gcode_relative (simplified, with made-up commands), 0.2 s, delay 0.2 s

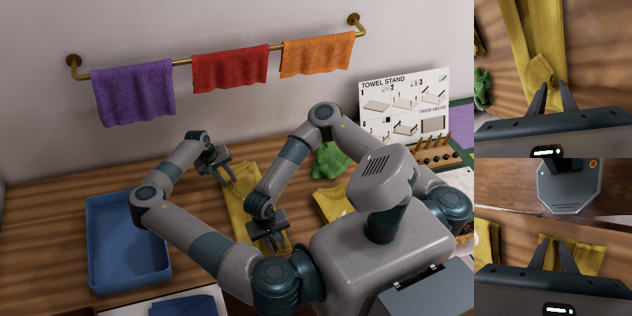R 358 55 833, -5 -28 -96, 16 94 -28, 30. L 680 86 839, -7 -40 -91, 16 90 -41, 30. Base. Camera -296 503 2099, 62 -29 -73, -42 -91 0

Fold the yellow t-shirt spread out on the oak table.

T1 G91 G1 X1.7 Y12.5 Z5.1 A4.1 B-0.7 C-0.8 S29.9
T2 G91 G1 X1.2 Y21.1 Z4.1 A5.2 B-1.3 C-1.1 S30.4
